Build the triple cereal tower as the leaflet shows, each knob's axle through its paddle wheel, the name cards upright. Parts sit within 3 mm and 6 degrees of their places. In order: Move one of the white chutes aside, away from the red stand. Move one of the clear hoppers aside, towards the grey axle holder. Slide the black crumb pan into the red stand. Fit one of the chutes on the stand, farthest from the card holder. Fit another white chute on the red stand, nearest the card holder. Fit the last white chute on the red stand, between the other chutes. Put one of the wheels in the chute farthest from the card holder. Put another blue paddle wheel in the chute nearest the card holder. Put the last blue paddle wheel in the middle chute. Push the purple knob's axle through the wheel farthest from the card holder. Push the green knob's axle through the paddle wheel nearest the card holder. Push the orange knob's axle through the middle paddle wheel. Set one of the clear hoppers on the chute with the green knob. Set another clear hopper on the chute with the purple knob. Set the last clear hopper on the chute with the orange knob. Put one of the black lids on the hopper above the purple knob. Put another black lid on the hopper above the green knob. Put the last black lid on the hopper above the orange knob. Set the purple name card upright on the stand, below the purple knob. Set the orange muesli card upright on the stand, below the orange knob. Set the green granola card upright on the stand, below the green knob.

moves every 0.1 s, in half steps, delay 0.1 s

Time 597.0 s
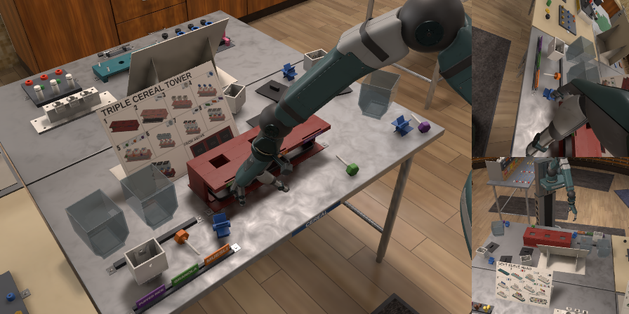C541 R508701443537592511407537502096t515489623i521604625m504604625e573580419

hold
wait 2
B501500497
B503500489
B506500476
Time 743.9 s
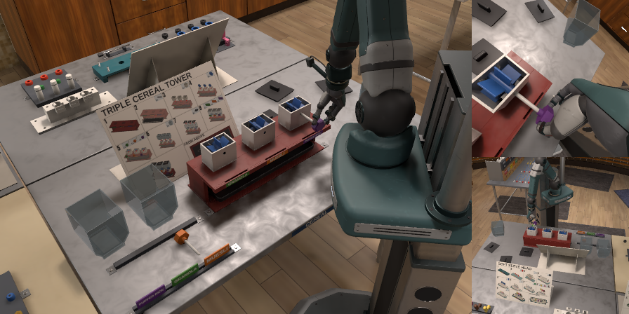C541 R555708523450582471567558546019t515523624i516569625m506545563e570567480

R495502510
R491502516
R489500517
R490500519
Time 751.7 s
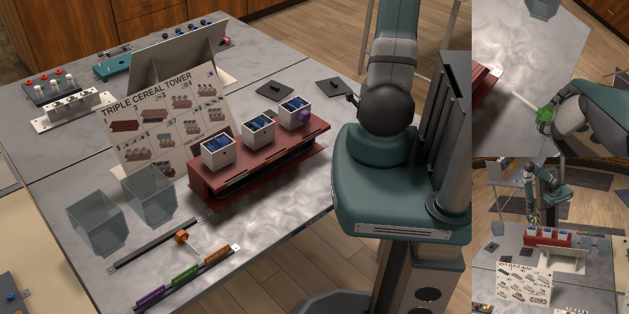C541 R581728510447582479575557535018t515524624i516570625m506543566e590580494

R427418486476500505500m500501498
R418426485479494501500
R412432486485490499500
R407438485489488498500
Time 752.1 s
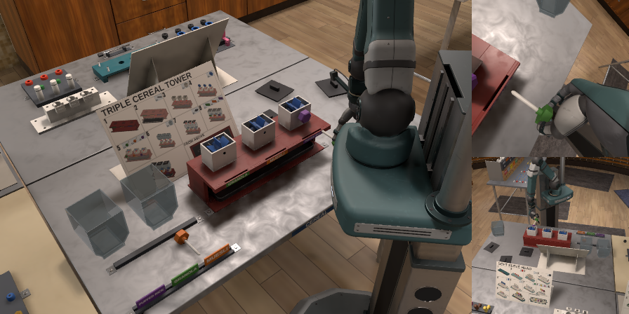C541 R567711507445577466573563525018t515524624i516570625m506544563e577567481

R408442483494486496500
R410446480499486498500
R410446480504486499500
R409450478509486501500
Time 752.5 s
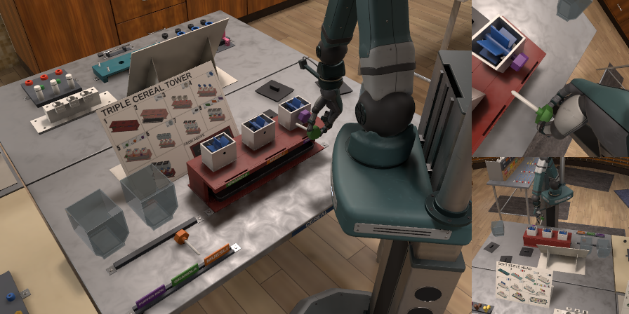C541 R546699504451576458573562529018t515524624i516570625m506544563e566561468

R406456477511486502500
R404468476515488505500
R397476476515490507500
R394486477516494509500
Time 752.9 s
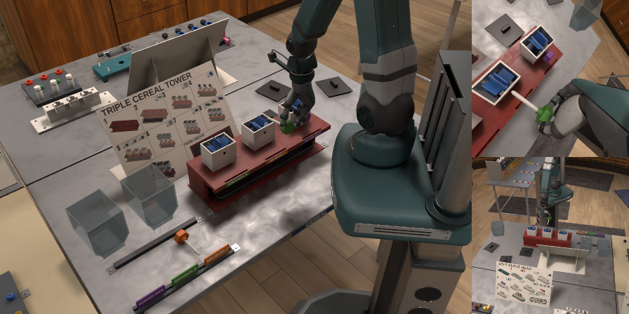C541 R526690499454579460569561540018t515524624i516570625m506544563e562557455

R391494476517496511500
R403498478515498512500
R420498478512498508500t503518496m500501500
R451498484
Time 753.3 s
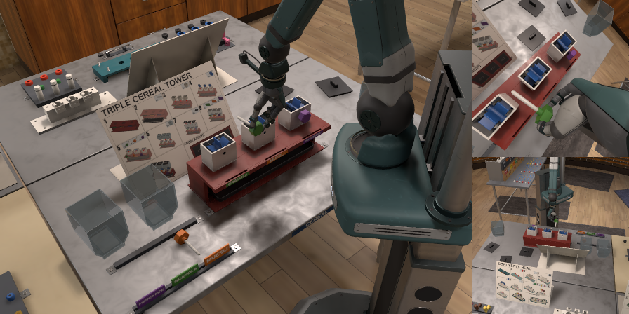C541 R505688496449579466563561548018t515524624i516570625m506544563e556557452

hold
hold
R497500492503500501500
hold
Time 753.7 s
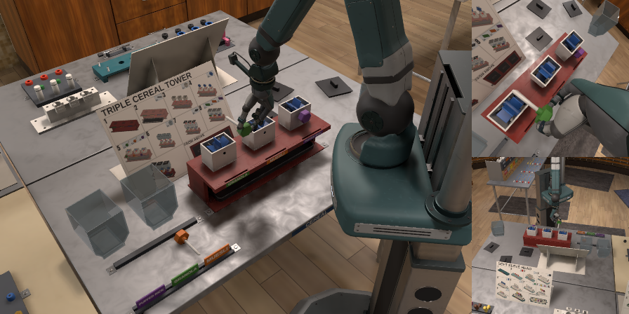C541 R499687495447578467561562549018t516524624i516570625m506545563e554558452

hold
hold
hold
B496500496
B483500487
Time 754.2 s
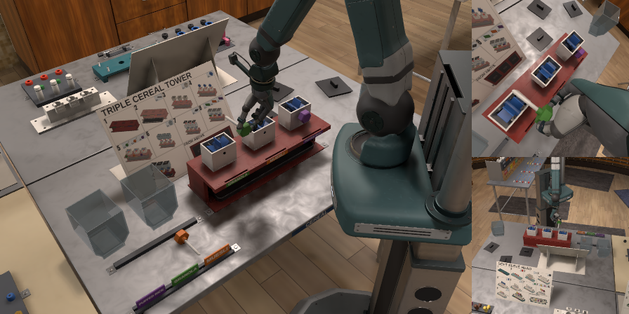C541 R499687495447578467561562550018t517524624i516570625m506545563e554558452

R502500493 B468501476
R508498493502502499500 B459501469
B460501468
B471501478
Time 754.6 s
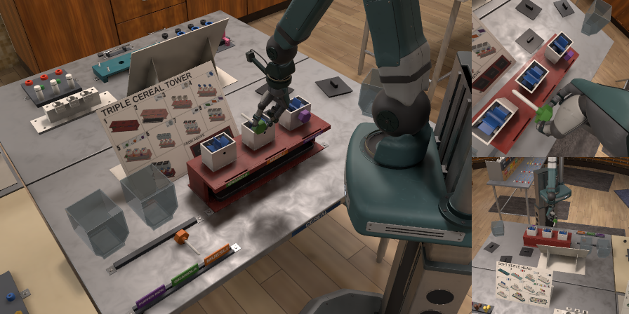C541 R513687498445578470564562546018t517524624i516570625m506545563e566558452

R492502495
hold
hold
hold
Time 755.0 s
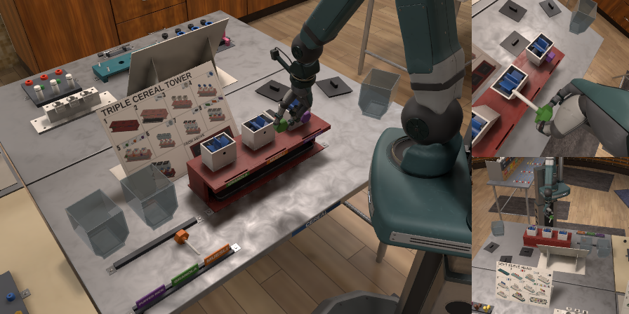C541 R524686495444579474565561544018t517524624i516570625m506545563e572559454

hold
hold
hold
hold
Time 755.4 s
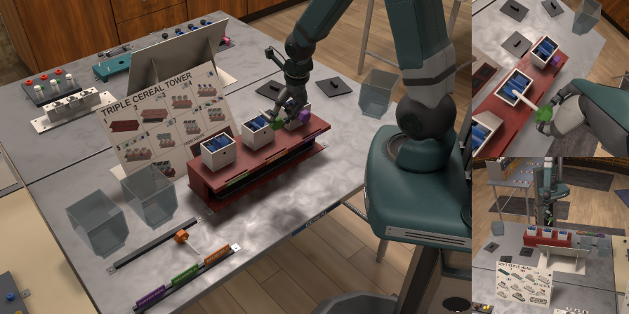C541 R521688502445579472566562543018t517524624i516570625m506545563e571559455

Rt501518495
hold
R499500485
R482514479501498497500
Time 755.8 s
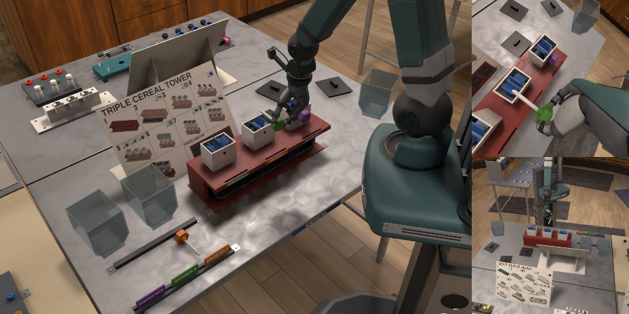C541 R523687499444578473565562543018t516524624i516570625m506545563e574558452

R463528463499496498500
R444540440499494498500
R435544422500492500500
R435546415498490501500
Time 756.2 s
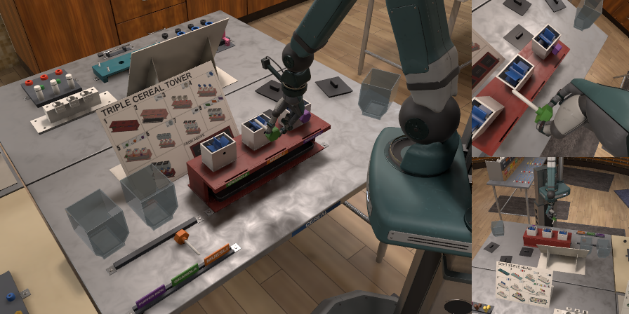C541 R517691489445578472564562545018t516524624i516570625m506545563e567560454

R435548417498490501500
R440546437
R449544459
R464542488501502502500
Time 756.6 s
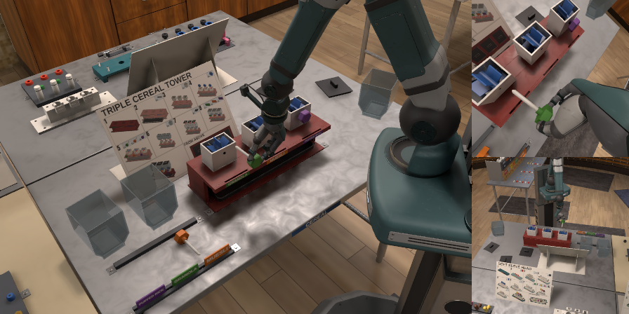C541 R504700474447578467562562548018t516524624i516570625m506545563e554565453

R476538509501504502500
R487526511
R495512504500502500500
hold
